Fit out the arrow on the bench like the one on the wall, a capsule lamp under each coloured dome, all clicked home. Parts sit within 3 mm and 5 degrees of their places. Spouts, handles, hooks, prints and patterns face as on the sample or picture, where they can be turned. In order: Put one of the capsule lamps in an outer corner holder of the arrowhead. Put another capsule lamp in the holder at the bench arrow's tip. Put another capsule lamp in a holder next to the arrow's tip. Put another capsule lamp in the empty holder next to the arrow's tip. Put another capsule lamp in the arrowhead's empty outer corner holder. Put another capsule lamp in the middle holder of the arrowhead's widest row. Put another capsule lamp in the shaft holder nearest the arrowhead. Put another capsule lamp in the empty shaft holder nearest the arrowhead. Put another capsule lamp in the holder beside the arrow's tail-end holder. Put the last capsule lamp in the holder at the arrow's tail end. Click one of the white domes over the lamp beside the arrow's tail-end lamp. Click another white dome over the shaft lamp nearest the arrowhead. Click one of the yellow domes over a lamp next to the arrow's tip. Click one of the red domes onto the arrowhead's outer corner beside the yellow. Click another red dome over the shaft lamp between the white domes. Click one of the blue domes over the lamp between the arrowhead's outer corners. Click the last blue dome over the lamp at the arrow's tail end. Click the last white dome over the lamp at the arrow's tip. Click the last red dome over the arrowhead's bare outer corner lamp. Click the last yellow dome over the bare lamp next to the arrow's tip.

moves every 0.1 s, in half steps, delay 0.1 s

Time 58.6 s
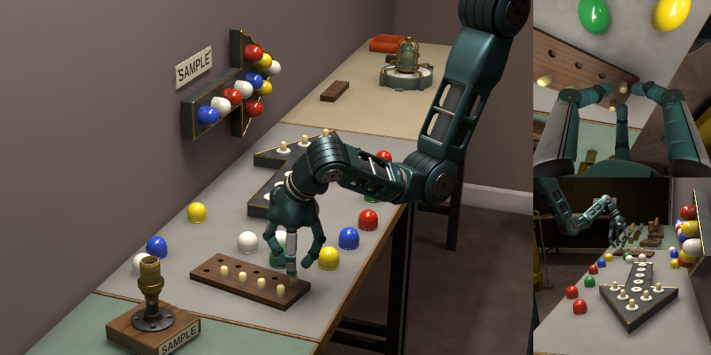C523 R512704619500600500581500441033t500475652i521512652m479512652e576670644

hold
hold
R500514500t500502500i499499500m501499500
R500528500t500505500i497498500m503498500
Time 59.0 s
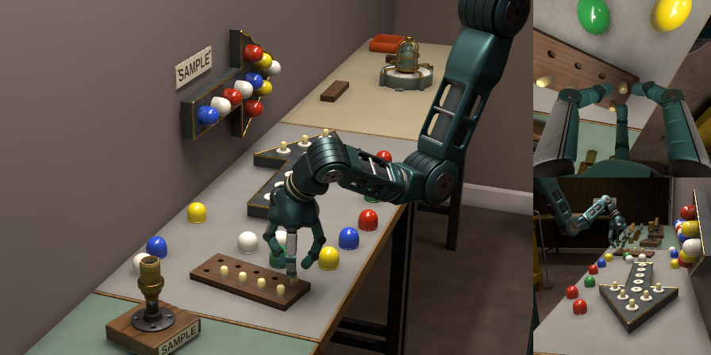C523 R512705619500600500581500441033t500475652i521512652m479512652e577670644

R501528501
R500520500t500505500i497498500m503498500
R500510500t500505500i497498500m503498500
Rt500505500i497498500m503498500
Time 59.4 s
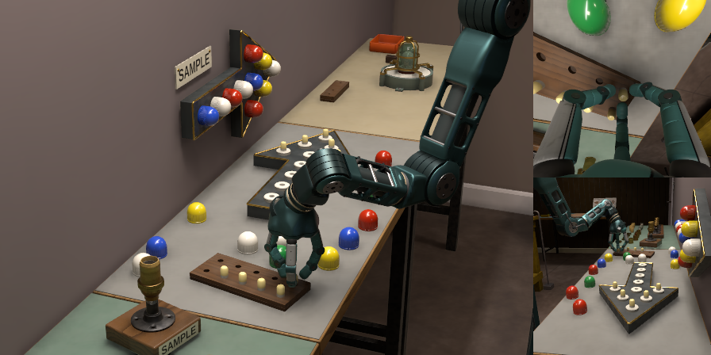C523 R512710619500600500581500441024t500481652i518511652m482510652e578671645

Rt500505500i497498500m503498500
Rt500505500i497498500m504498500
Rt500505500i497498500
R500498500t500505500i497498500m504498500
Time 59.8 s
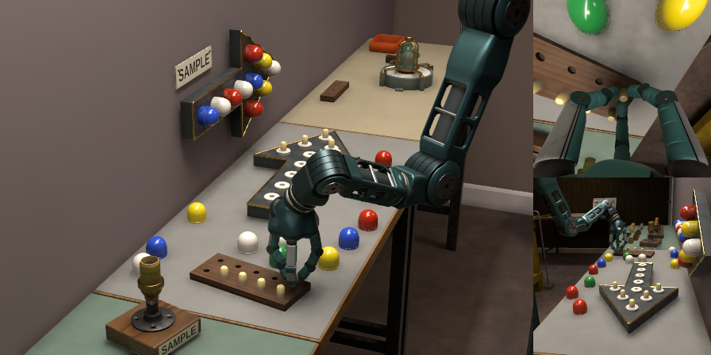C523 R512710619500600500581500441014t500488652i515508652m486508652e578671645

R500488500t500503500i496498500m504498500
R500478503t500506497i492496496m508495496
R502478520500502500500t500518488i477487484m523487484
R503480543500504500500t500528479i466480470m534480469
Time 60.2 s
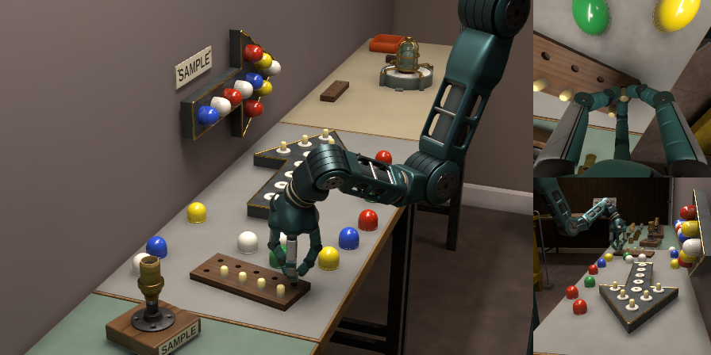C523 R512707620500600500581500441011t500489653i513508652m487507653e578671645

R507484568500506500500t500530478i464479467m536479466
R509486588500510500500t500528479
R508488600500512500500m535480468
R508488605501510499500t500527480
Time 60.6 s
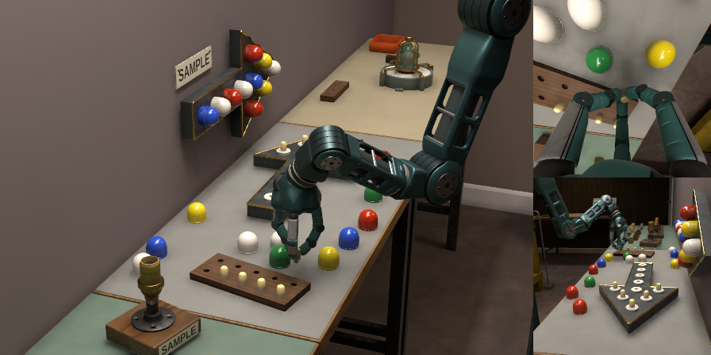C523 R514703638500600499576500435008t500492651i512507651m488507651e581673653

R508490608501510499500
R508490608500512500500
R509490610501512501500
R509492610503510500500
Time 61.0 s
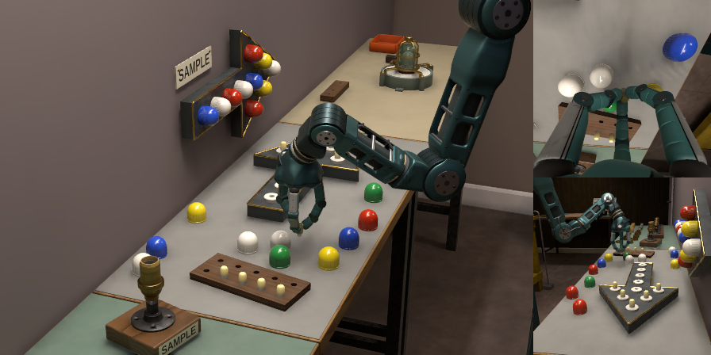C523 R516701662500600499571500429008t500492651i512507651m488507651e585675660

R508492608501510499500
R508492608501512499500
R508492608501512501500
R509494610501512501500
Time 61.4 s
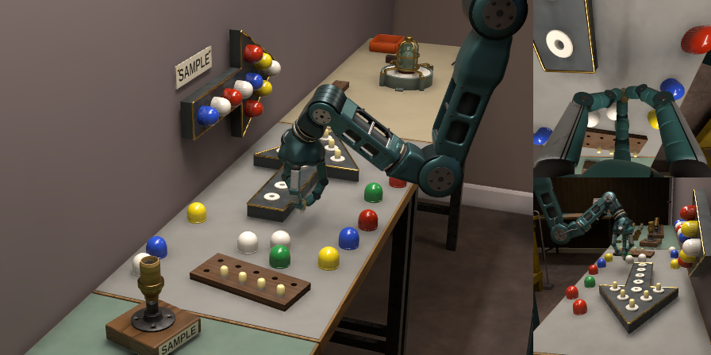C523 R518699686500600499565500424008t500492651i512507651m488507651e585675666

R510494608503510500500
R508494608503510500500
R508494608500512500500
R508494608500512500500
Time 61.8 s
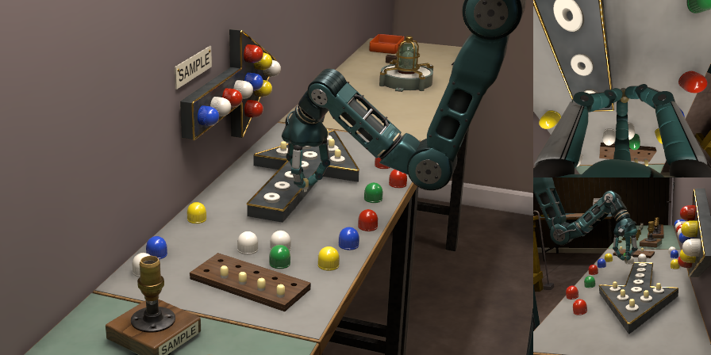C523 R520698706500600500559500419008t500492651i512507651m488507651e583674671

R508494608503510500500
R508496608503510500500
R509496607500512500500t500527481i464480467m536480467
R509496607500512500500
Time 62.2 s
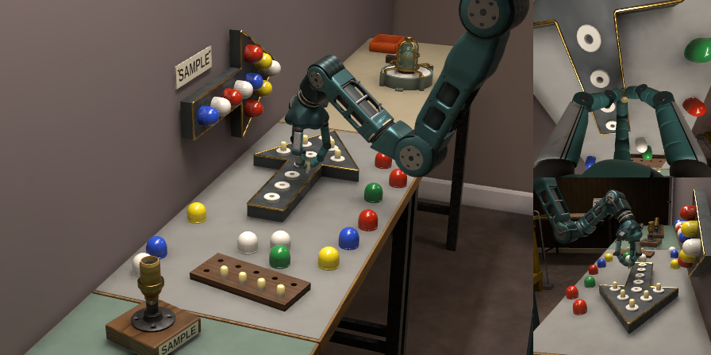C523 R522697730500600500552500415008t500492651i512507651m488507651e579672681

R508498608503510500500
R509500607503510500500
R508500597501510501500
R506502583501510501500
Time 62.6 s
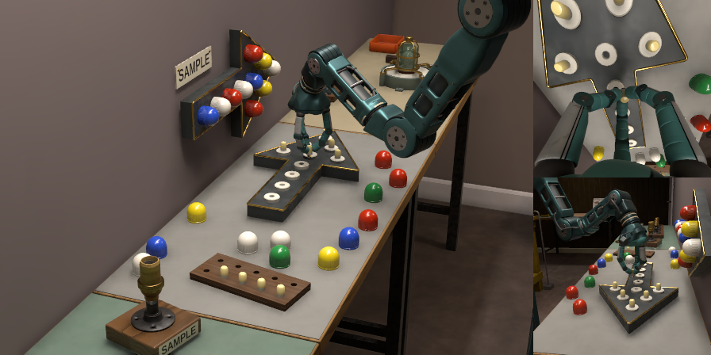C523 R524697756500600499544499410007t500492651i512507651m488507651e574665696

R503504561
R503508540501504499500
R502508520i464480467m536481467
Ri464481467m536481467
